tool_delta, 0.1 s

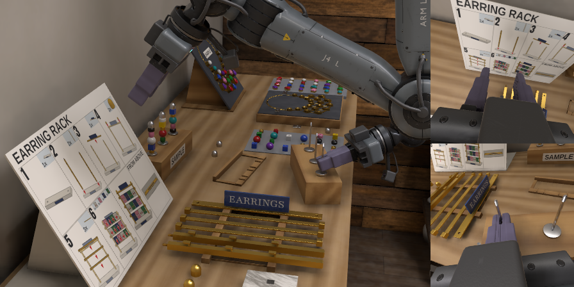R 250 569 1347, -93 34 -15, -16 0 99, 3. L -116 315 1045, -56 82 12, 21 0 98, 40. Base. Camera 655, 0 36 93, 100 -1 0

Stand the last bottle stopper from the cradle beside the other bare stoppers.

R496500502500500500521 L500500500 B500500500
